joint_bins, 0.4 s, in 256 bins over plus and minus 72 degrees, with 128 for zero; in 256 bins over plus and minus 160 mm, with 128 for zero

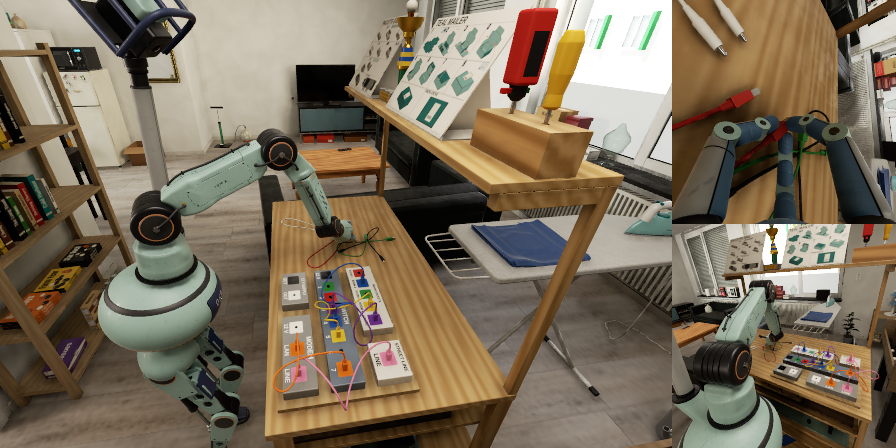R joints -17 57 97 126 39 -100, 595 319 860, 46 68 -57, 88 -25 41, 11, tips 0 -15 146, 11 6 145, -10 8 145. Torso joints 316. Base. Camera 351 -819 1580, 14 85 -50, 99 -16 0

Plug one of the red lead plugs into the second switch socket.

128 130 127 129 128 127 15 128 128 128 128 128 128 128 128 128 128 128 128 128
